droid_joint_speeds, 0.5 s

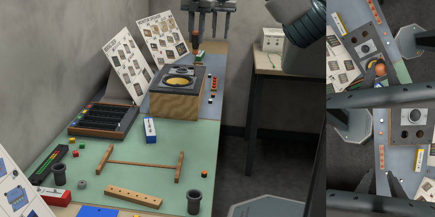R joints 117 72 -112 129 -81 88 -35, 444 -382 1033, 0 0 -100, 100 0 0, 46. L joints 137 -6 -129 103 141 -50 154, 485 -90 1076, 0 0 -100, -99 14 0, 29. Torso joints 722. Base. Camera 97 1354 1451, 31 -85 -42, -94 -35 1

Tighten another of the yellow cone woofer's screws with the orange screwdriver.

[0.00, 0.00, 0.00, 0.00, 0.00, 0.00, 0.00, 0.64, -0.28, 0.19, 0.33, 0.01, -0.47, -0.29, -1.27, 1.00, 0.001, 0.000, 0.000, 0.000]
